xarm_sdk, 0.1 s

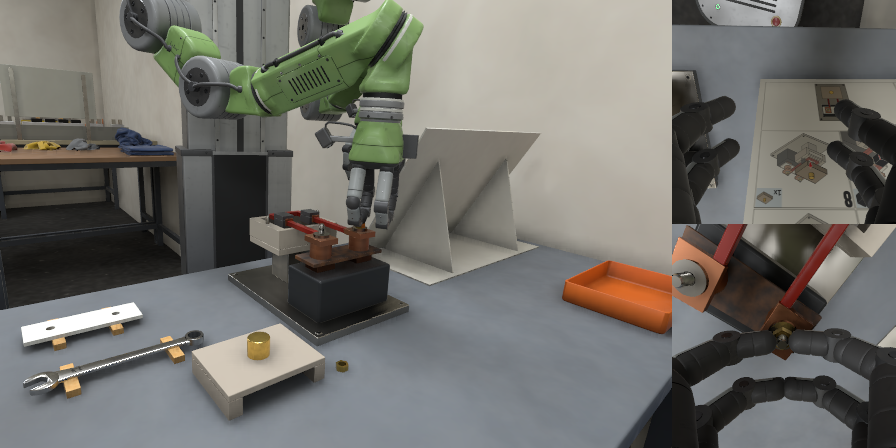R 469 52 122, 0 0 -100, -74 68 0, 7, tips 19 -12 130, 18 11 131, -18 6 129, -18 -6 128. L 250 191 168, 0 -1 -100, -20 98 -1, 72, tips 18 44 146, 18 -44 147, -18 -44 147, -18 44 147. Base. Camera 948 -262 271, -86 45 -25, 46 89 5
right.set_servo_cartesian([468.6, 51.7, 122.0, -179.9, -0.3, -132.7])
right.set_gripper_position(50)
right.move_thumb(18.9, -12.2, 130.0)
right.move_index(18.4, 11.2, 130.8)
right.move_middle(-18.4, 5.9, 128.6)
right.move_ring(-18.4, -6.2, 128.5)
left.set_servo_cartesian([249.5, 190.5, 167.5, -179.7, -0.2, -168.5])
left.set_gripper_position(487)
left.move_thumb(18.4, 44.4, 146.1)
left.move_index(18.4, -43.9, 146.7)
left.move_middle(-18.4, -43.9, 146.7)
left.move_ring(-18.4, 43.9, 146.6)
base.move(0.0, 0.0, 0.0)

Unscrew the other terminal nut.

right.set_servo_cartesian([460.8, 55.7, 121.4, -180.0, 0.0, -103.2])
right.set_gripper_position(0)
right.move_thumb(18.8, -7.3, 127.4)
right.move_index(18.4, 0.2, 124.7)
right.move_middle(-18.4, 0.8, 125.7)
right.move_ring(-18.4, -1.2, 125.5)
left.set_servo_cartesian([249.8, 190.5, 167.5, -179.7, -0.1, -168.5])
left.set_gripper_position(489)
left.move_thumb(18.4, 43.8, 146.6)
left.move_index(18.4, -44.0, 146.4)
left.move_middle(-18.4, -44.0, 146.4)
left.move_ring(-18.4, 44.0, 146.4)
base.move(0.1, 0.0, 0.0)
